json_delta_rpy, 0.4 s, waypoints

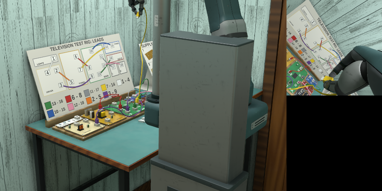R 284 554 505, 29 0 -96, 1 100 0, 3, tips 17 34 124, 16 59 126, 6 45 62. Base. Camera -1022 -556 698, 73 61 -31, 64 -77 0

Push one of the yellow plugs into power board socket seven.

{"arm": {"position": {"x": -2.0, "y": -0.2, "z": 0.8}, "rotation": {"roll": 0.1, "pitch": -0.1, "yaw": 0.1}, "grip": 0.00, "thumb": {"thumb_x": 0.7, "thumb_y": 7.0, "thumb_z": -2.2}, "index": {"index_x": 1.0, "index_y": -7.2, "index_z": -2.2}, "middle": {"middle_x": 0.0, "middle_y": 0.1, "middle_z": 0.0}}, "base": {"forward": -0.9, "left": 0.0, "turn_left": 0.0}}
